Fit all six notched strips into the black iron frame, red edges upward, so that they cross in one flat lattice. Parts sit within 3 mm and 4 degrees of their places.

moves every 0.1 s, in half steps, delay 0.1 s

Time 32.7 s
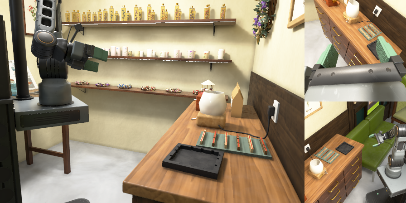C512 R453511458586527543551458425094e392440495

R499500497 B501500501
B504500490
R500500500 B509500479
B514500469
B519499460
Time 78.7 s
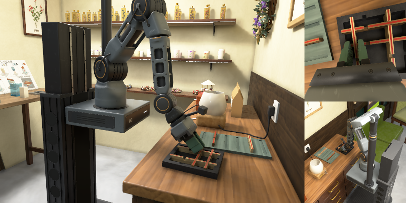C512 R542580427560575473460500409017e495462456

R503464503500496500510
R507454509501484498500
R513456517499472497500
R516468522499466497500
R520480528501464498500
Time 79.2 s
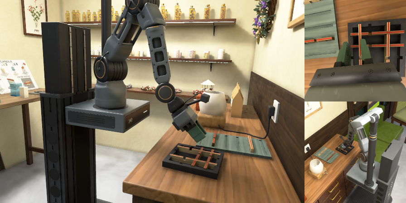C512 R544570429565574482473499404027e489455461

R522490529501464498500
R522494529501464498500
R521498531501464498500
R521500532501464498500
R521500532501464496500
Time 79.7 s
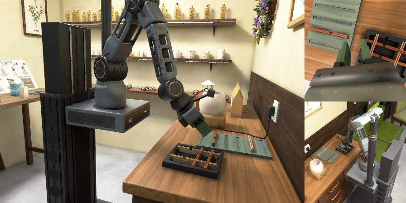C512 R550568437568573505507500400027e489455461

R519500530501464496500
R519500530501464498500
R521498532501464498500
R521498532501464498500
R517500531501464498500
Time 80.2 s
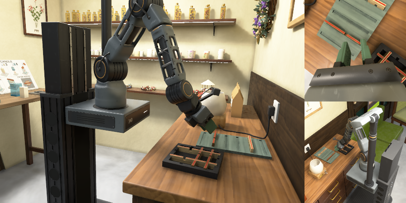C512 R555568446564572528540500409027e493458460

R517500529501464496500
R517500529503464497500
R517500531503464499500
R517498531501464498500
R517498529501466498500
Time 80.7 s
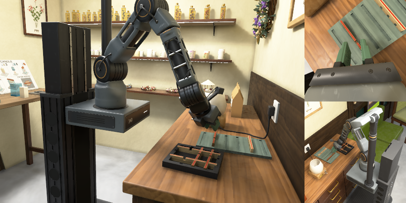C512 R560568454552570549569500428027e498462459

R517500529503466499500
R517502529503464499500
R517504529503464499500
R516510529503466499500
R512516525503472499500
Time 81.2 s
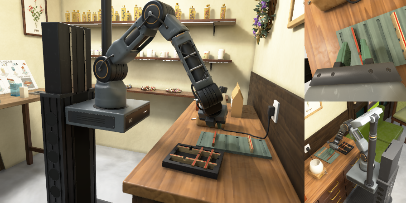C512 R565568462533568565589500455027e505467459

R509522516501482498500
R506522508500490500500
R501512503500496500500
hold
R500500500500500500500
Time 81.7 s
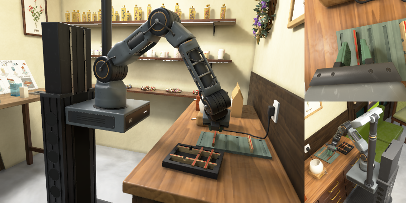C512 R567573465525568569594500466027e510473459

hold
hold
R499506502
R499514502500500500491
R501524503
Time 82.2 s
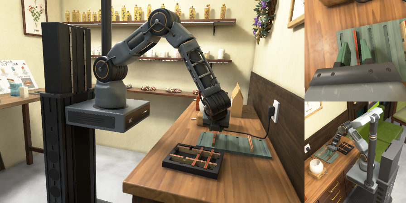C512 R567574465525568569594500467027e510474459

R501528503498498499500
R499524502
R497518501
R498512499
R500506500
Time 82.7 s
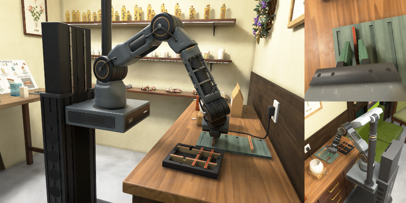C512 R567580466524568569595500467018e512477458

hold
R500500500
R500500500499500502482
hold
hold
hold
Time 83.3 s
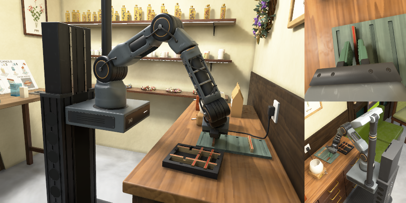C512 R567580466524569569595500467012e513478458

hold
hold
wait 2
R500496500
R500488500
R501470498501502498500
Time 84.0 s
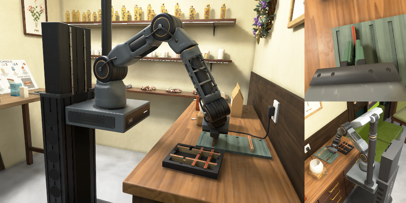C512 R567579466524569569595500467007e513478458

R499456497498506499500
R494456492495516502500
R493462485494528506500
R491474482494534511500
R491484482494534511500
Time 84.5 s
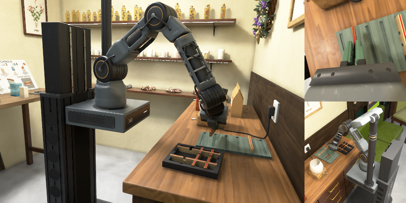C512 R566569463532572562588501453007e507468461

R492492480494534511500
R490496480496536511500
R488498481496536511500
R488498481496534511500
R488500479496534511500
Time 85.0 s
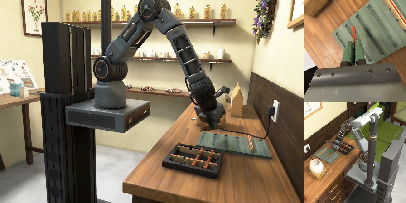C512 R563568458542578546567507426007e501461463

R489502477496536511500
R488500479497536509500
R488500481497536509500
R488500479497536509500
R486502478497536509500
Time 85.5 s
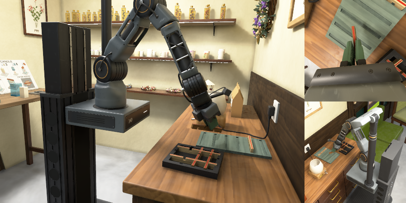C512 R560568453547583530541509409007e496457466

R486502478497536508500
R486500478497536508500
R486500478497536508500
R486500478497536508500
R484500480496536505500
